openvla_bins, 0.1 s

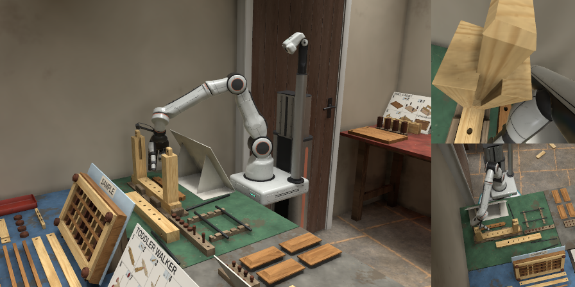R -333 128 2123, -5 100 -7, -19 6 98, 136, tips 21 -16 175, 33 147 178, 9 149 178, -14 57 93, -31 56 84. Base. Camera 1595, 0 -96 -29

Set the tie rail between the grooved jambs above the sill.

135 128 124 130 137 129 255 127 132 130 128 125 129 128 127 128 128 128 128 128 128 128 128 128 128
